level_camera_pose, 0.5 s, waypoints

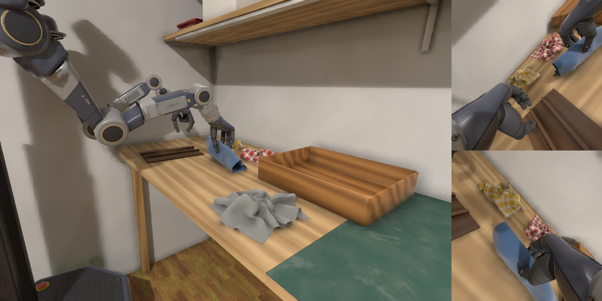R -20 246 921, -1 100 -5, 69 4 72, 9, tips 16 32 125, 22 57 126, 4 55 126, -12 55 121, -28 50 109. L -195 202 1095, 1 100 0, -94 1 -34, 30, tips 15 -24 124, 24 -69 126, 7 -69 125, -10 -40 66, -22 -39 59. Base. Camera 1070, 0 27 96, 100 -1 0
R495562480499600495569504572009t500500500i500500500m500500500r500500500l500500500 L451551524501600500406501466030t500500500i500500500m500500500r500500500l500500500 B500500500

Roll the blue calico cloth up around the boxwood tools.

R499565483500600492567506574000t501521493i498488496m501494497r500499500 Ll500500499
